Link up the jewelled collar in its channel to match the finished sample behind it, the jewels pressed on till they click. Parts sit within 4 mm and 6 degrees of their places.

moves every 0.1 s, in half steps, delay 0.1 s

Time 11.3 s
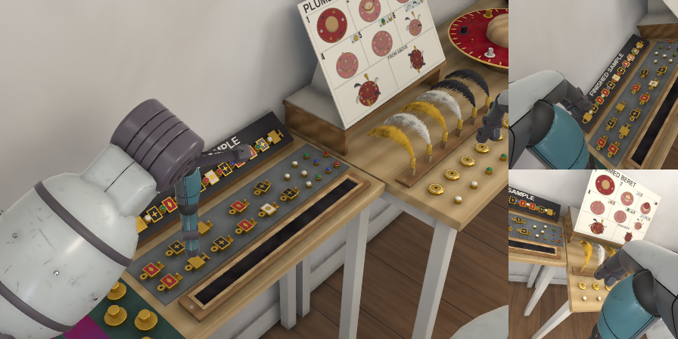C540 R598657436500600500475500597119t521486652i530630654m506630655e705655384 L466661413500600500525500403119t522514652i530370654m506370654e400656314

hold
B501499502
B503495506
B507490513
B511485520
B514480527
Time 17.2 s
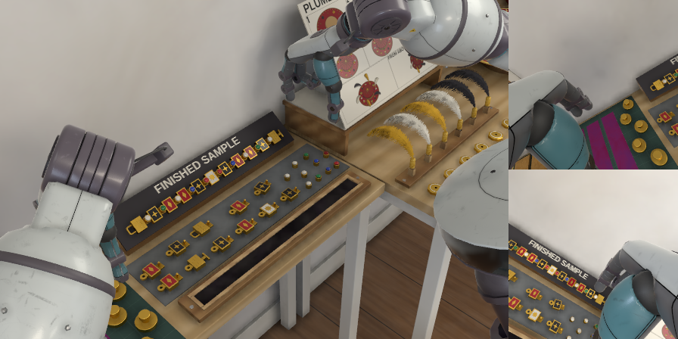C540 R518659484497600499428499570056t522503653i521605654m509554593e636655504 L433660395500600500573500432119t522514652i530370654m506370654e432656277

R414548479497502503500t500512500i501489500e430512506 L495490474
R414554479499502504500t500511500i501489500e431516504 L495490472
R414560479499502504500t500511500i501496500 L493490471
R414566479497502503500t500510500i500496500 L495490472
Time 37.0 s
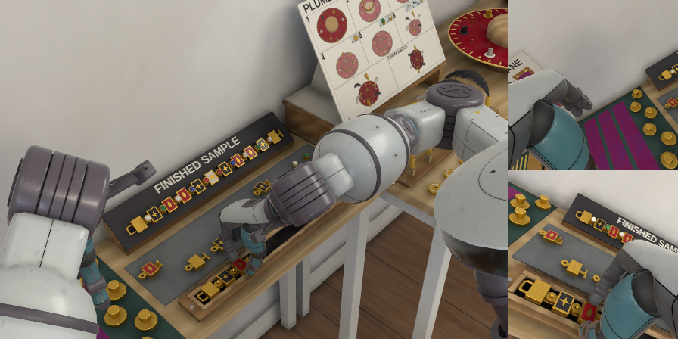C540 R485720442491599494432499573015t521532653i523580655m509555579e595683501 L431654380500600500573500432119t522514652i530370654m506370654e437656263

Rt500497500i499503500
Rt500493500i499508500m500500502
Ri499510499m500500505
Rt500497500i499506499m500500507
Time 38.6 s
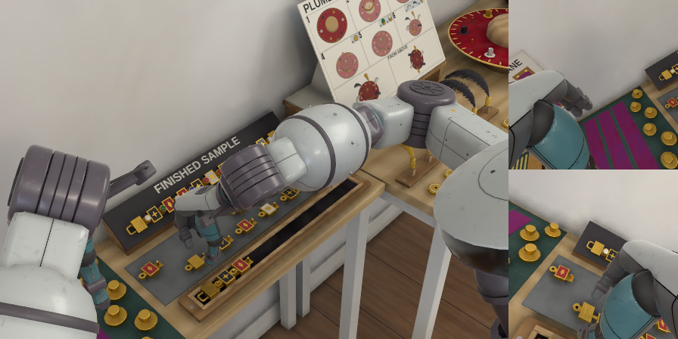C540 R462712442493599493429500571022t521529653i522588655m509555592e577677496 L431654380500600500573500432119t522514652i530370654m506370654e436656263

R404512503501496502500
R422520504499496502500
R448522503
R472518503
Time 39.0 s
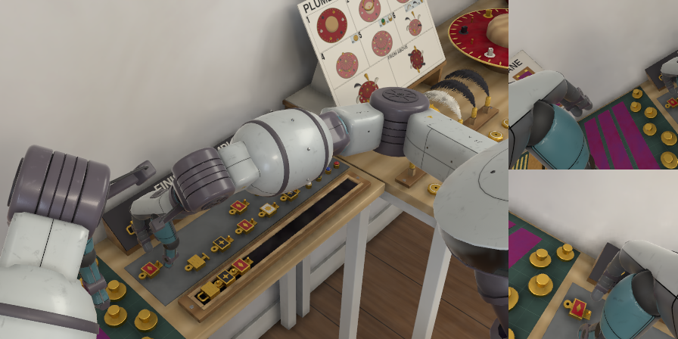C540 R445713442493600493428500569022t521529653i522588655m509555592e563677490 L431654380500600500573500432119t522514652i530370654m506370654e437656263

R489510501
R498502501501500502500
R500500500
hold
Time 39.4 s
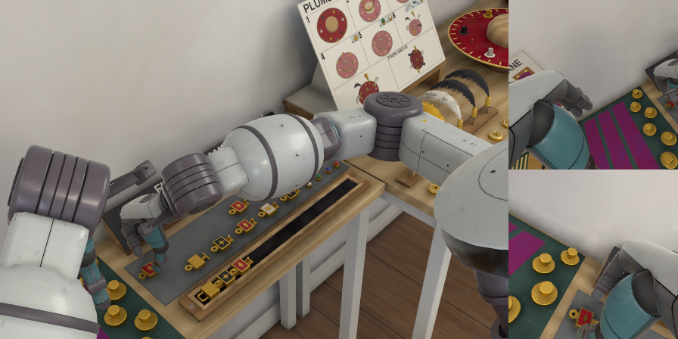C540 R440716443493599493427500568022t521529653i522588655m509555592e561678489 L431654380500600500573500432119t522514652i530370654m506370654e437656263

R500504500
R498514499
R496526499
R496530499
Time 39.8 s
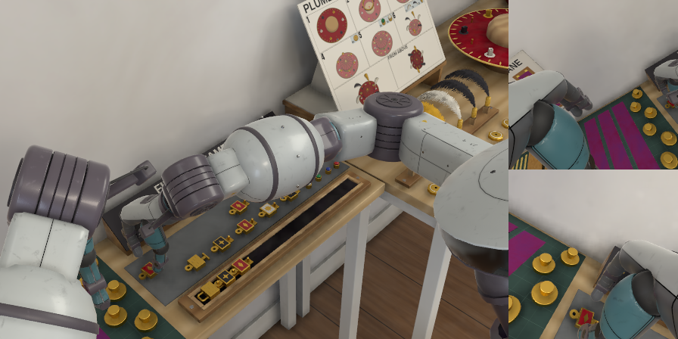C540 R439717443492599493427499568022t521529653i522588655m509555592e561679488 L431654380500600500573500432119t522514652i530370654m506370654e437656263

R498528501t500501500i500499500
R499522502t500505500i501496500
R500516500
Rt500504500i500496500
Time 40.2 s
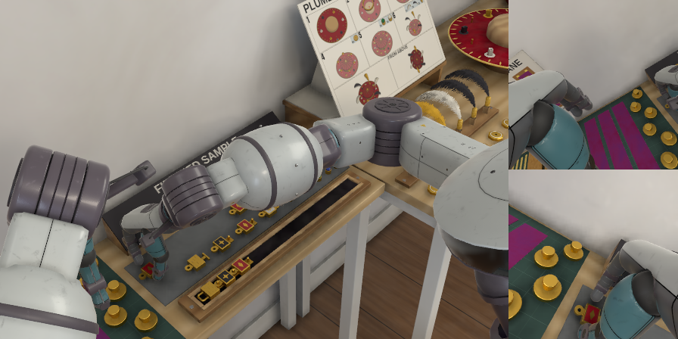C540 R439722443492599493427499568020t522530653i522587655m509555592e562682488 L431654380500600500573500432119t522514652i530370654m506370654e437656263

Rt500504500i500496500
Rt500504500i500496500
Rt500505500i500496500
Rt500502500i500501500
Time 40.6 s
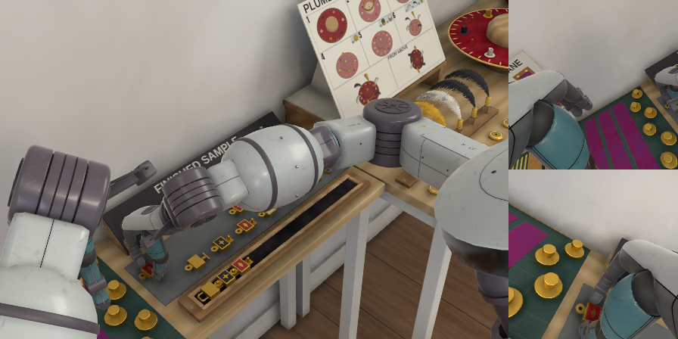C540 R439723442492599493427499568014t521533654i523582655m509555592e562682488 L431654380500600500573500432119t522514652i530370654m506370654e437656263

Rt500504499i500497499
Rt501507498i501494498m500500497
Rt501510497i501491498m500499496
hold
R499498502m500500496
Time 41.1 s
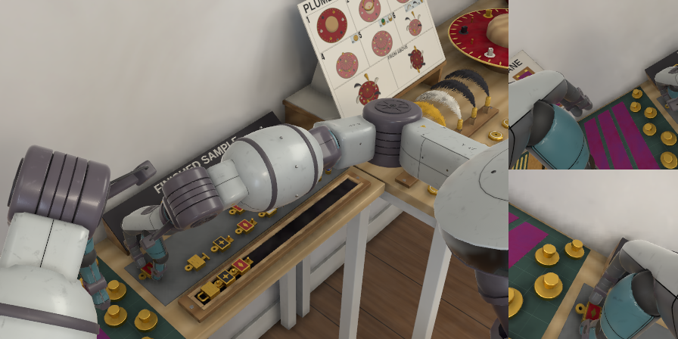C540 R439723442492599493427499568012t521535653i523580654m509554589e561682488 L431654380500600500573500432119t522514652i530370654m506370654e437656263

R499488502m500500496
R500476500m500500496
R500464500i501492498m500500496
R508456500
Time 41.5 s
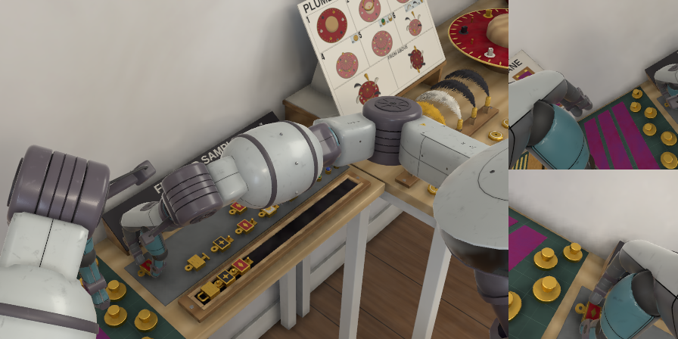C540 R439720443492599493427499568012t521535653i523581654m509554585e561681488 L431654380500600500573500432119t522514652i530370654m506370654e437656263

R520454501m500500496
R545462504500502500500
R573480505500504500500m500501497
R599492508500506500500
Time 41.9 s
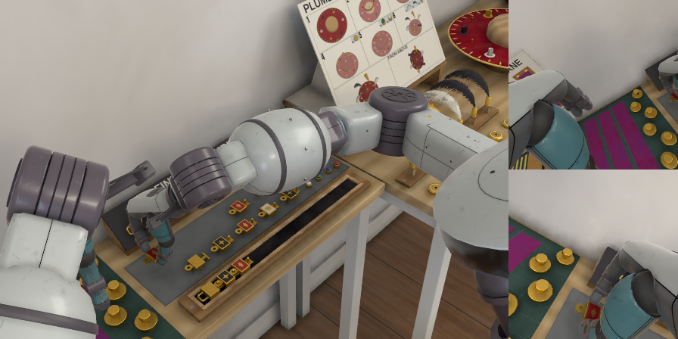C540 R443712443492599493427499569012t521535653i523581654m509554581e564677490 L431654380500600500573500432119t522514652i530370654m506370654e437656263

R615500510500506500500
R621500512501506498500
R624502510499508498500
R618506509499508498500
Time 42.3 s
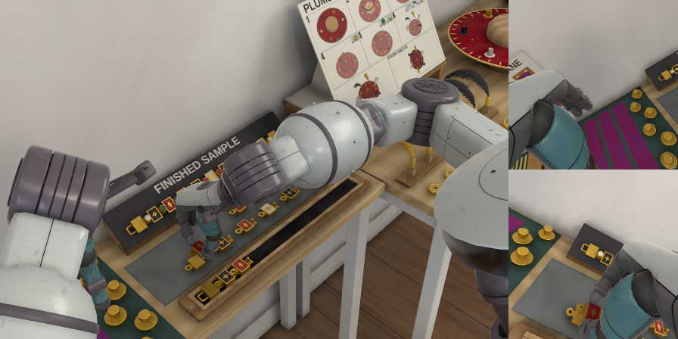C540 R465711445491599494430498572012t521535653i523581654m509555579e581677498 L431654380500600500573500432119t522514652i530370654m506370654e437656263

R611516509499506498500
R589522507501504496500
R563524504
R533520501499502498500
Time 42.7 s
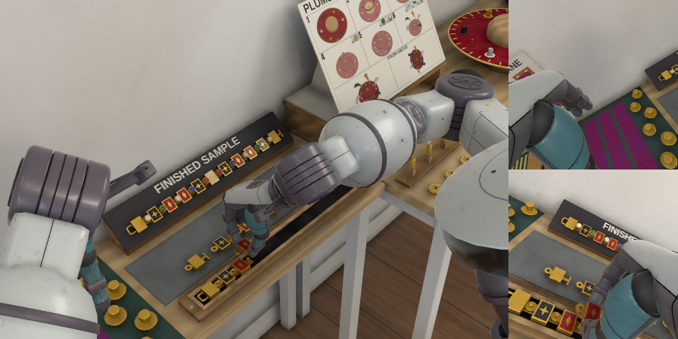C540 R488714447491599494434498575012t521535653i523581654m509555579e599678502 L431654380500600500573500432119t522514652i530370654m506370654e437656263

R514510502
hold
R500500500501500498500
hold
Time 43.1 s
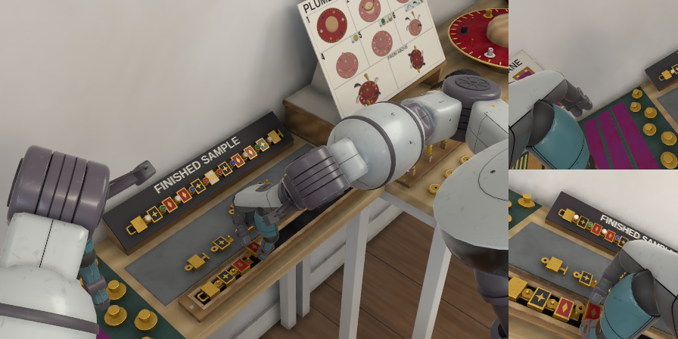C540 R491716448491599494434499575012t521535653i523581654m509555579e603680503 L431654380500600500573500432119t522514652i530370654m506370654e437656263

hold
R500504500501498498500
R498508499501496498500
R498514499
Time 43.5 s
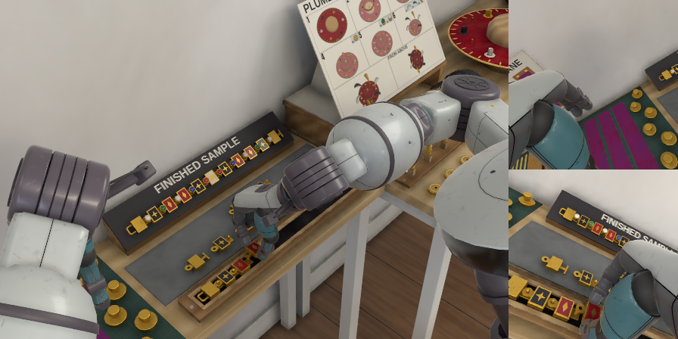C540 R491717448492600494434499575012t521535653i523581654m509555579e603679503 L431654380500600500573500432119t522514652i530370654m506370654e437656263

R500516500t501506499i501494499
R501516498t500502500i500498500
R501512498502500501500t500499500i500501500
hold
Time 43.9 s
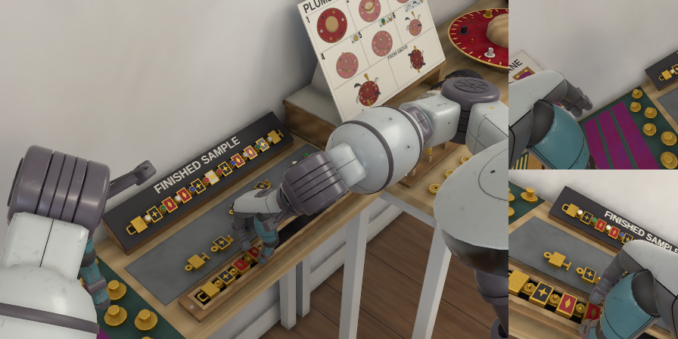C540 R491719447493600494433500574013t521535653i523581655m509555579e603681503 L431654380500600500573500432119t522514652i530370654m506370654e437656263

R500502500t500499500i500501500
Rt500499500i500501500
Rt500497500i499503500
Rt500496500
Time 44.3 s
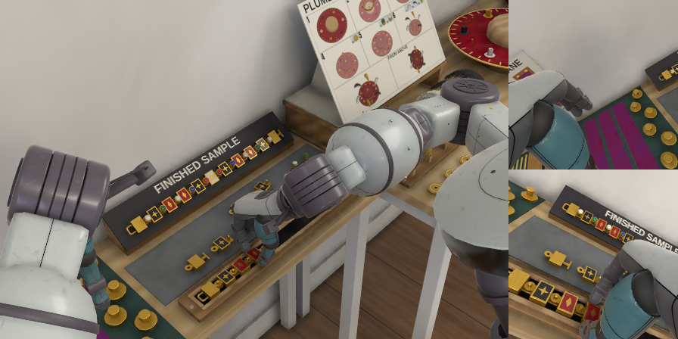C540 R491720447492600495433499574015t521533653i523583655m509555579e603681502 L431654380500600500573500432119t522514652i530370654m506370654e437656263

Ri500502500
hold
R500494500i500501500m500499505
R500486500m500500507
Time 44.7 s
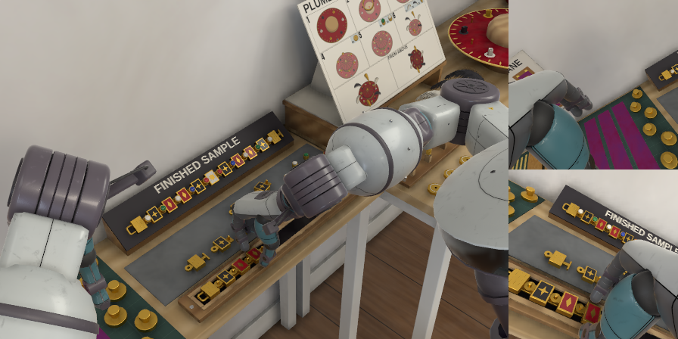C540 R491720447492600495433499574020t521530653i523585655m509555579e603681502 L431654380500600500573500432119t522514652i530370654m506370654e437656263

R495474503i500501500m500500507
R488464507m500500507
R473466518i500501500m500500503
R457478530498500499500m500500503
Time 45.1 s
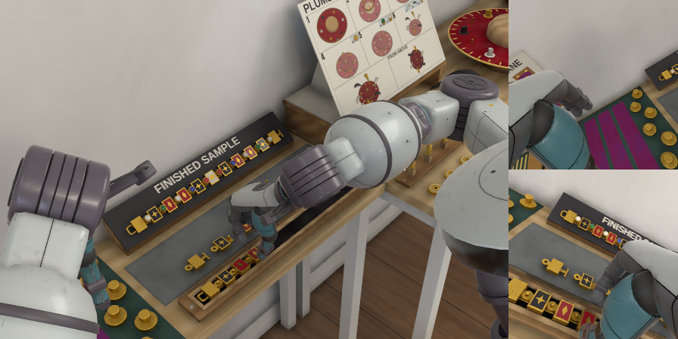C540 R490716448492600495433499574020t521530653i523586655m509555587e602679503 L431654380500600500573500432119t522514652i530370654m506370654e437656263

R444494539m500500503
R439504544498498501500
R447512536
R464518526m499500501
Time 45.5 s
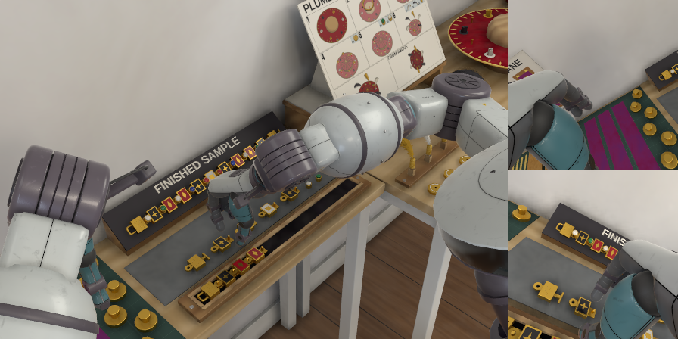C540 R478713456493600493432500574020t521530653i523587655m509554592e597678502 L431654380500600500573500432119t522514652i530370654m506370654e437656263

R482518514
Rm500500501
R498502501
hold
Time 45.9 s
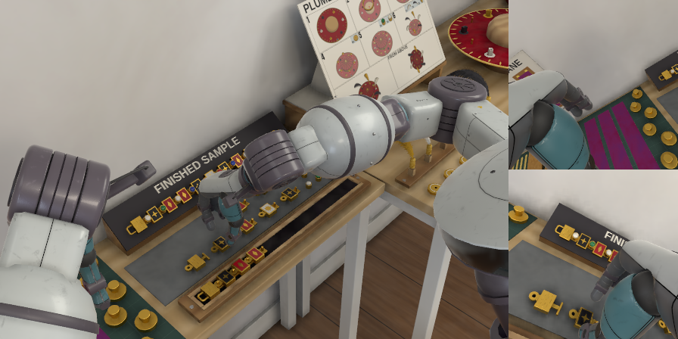C540 R474716458492599493432500574020t521530653i523587655m508554593e595679501 L431654380500600500573500432119t522514652i530370654m506370654e437656263

hold
R498514499
R496528499
R496534499
R496528499t501501500i500498500
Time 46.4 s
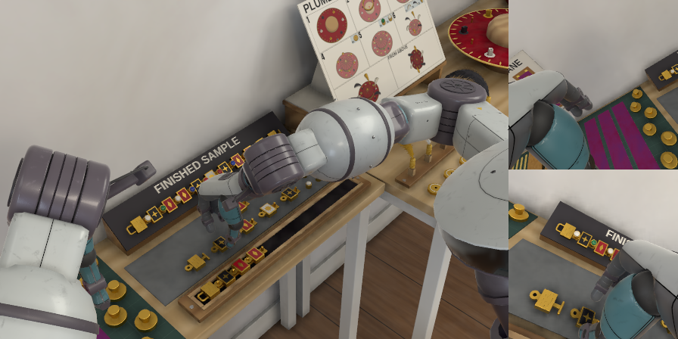C540 R474719458492599493432500574020t521530653i523587655m509554593e595681501 L431654380500600500573500432119t522514652i530370654m506370654e437656263

R498520499t500504500i500495500
R501514498i500495500
Rt500504500i500495500
R502506501t500503500i500494500
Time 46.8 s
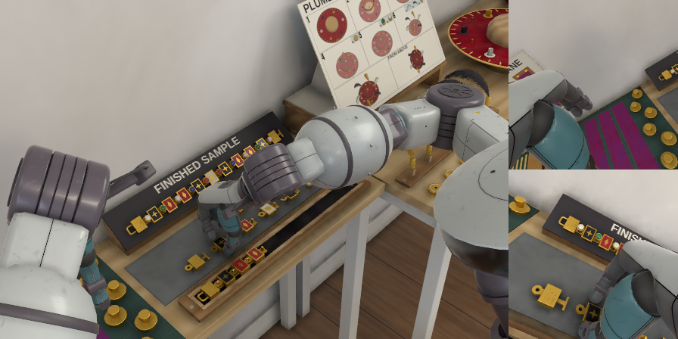C540 R473723458492599494432499574016t521532653i523584655m509554593e595683501 L431654380500600500573500432119t522514652i530370654m506370654e437656263

R500506500500500500500t500503501i501494500
Rt500499500i501493499
Rt501502499i501495498
Rt501505499i501492498m500500497
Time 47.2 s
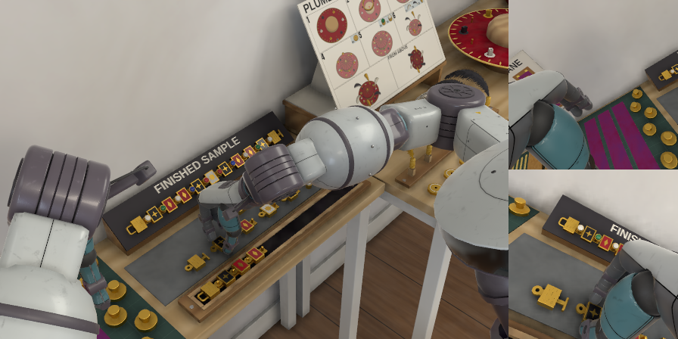C540 R473723458491599494432499574013t521535653i523581656m509554593e596683501 L431654380500600500573500432119t522514652i530370654m506370654e437656263

Rt501509498i501491497m500499496
Ri501491498
Ri501490498m500500496
R502500501m500500496
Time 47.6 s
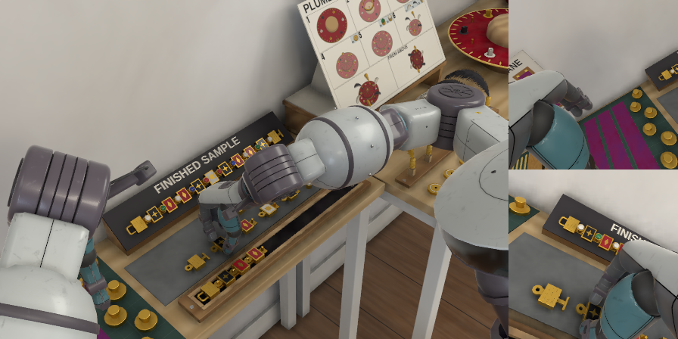C540 R473723458492599494432499574012t521535653i523580655m509554589e596683501 L431654380500600500573500432119t522514652i530370654m506370654e437656263

R502490501
R500478500t501509498m500500496
R500462500
R507458498i501491498m500500496
